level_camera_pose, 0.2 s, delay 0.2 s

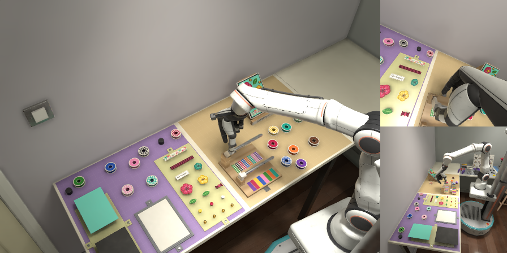R 147 1193 911, 9 94 -33, -27 34 90, 27, tips 21 33 176, 21 100 178, 9 62 105, -14 57 94, -30 55 85. Base. Camera 2147, 0 77 64, 100 0 0
R537798478509594467473534590027t500500500i500500500m500500500r500500500l500500500 B500500500

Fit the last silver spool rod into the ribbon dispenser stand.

R538798474502600495462506592026r500500499
